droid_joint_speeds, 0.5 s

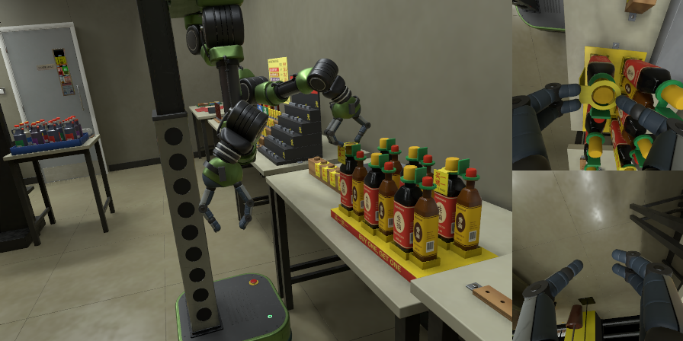R joints 97 4 115 -41 -104 -99, -40 -640 196, -3 -21 -98, 99 -17 1, 42, tips 0 -30 145, 12 29 147, -12 29 146. L joints -68 50 54 -37 -85 -116, 405 -387 262, 2 -1 -100, 100 -2 2, 44, tips 0 32 129, 12 -29 130, -12 -29 130. Torso joints 674. Base. Camera -146 -1378 536, 23 93 -29, 96 -27 -10

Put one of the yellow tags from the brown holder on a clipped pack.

[0.00, 0.00, 0.00, 0.00, 0.00, 0.00, 0.67, 0.000, 0.000, 0.000, 0.000, 0.000, 0.000, 0.000, 0.000, 0.000, 0.00, -0.02, -0.09, -0.02, 0.09, 0.05, 0.76, 0.000, 0.000, 0.000, 0.000, 0.000, 0.000, 0.000, 0.000, 0.000, 0.000, 0.000, 0.000, 0.000]
